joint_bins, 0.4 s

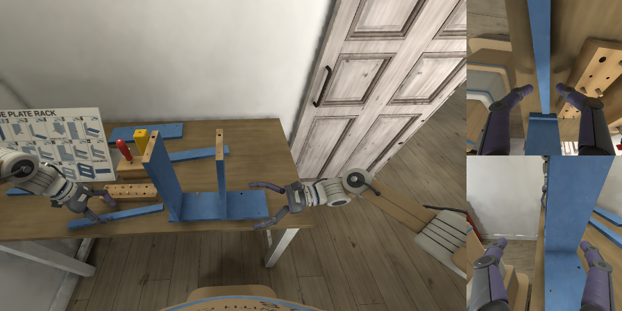R joints 35 31 -51 65 -58 35 98, 371 -81 132, 0 97 -24, 100 0 0, 124, tips 0 -71 146, 0 70 147. L joints 74 53 -110 65 -46 22 -63, 403 414 52, 6 -34 -94, 98 17 0, 37, tips 0 28 146, 0 -26 147. Torso joints 606. Base. Camera 95 -2 673, 66 -2 -75, -4 -100 0

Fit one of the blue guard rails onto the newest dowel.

128 128 128 128 128 128 128 251 128 128 128 128 128 128 112 115 127 108 141 133 126 75 128 128 128 128 128 128 128 128 128 128
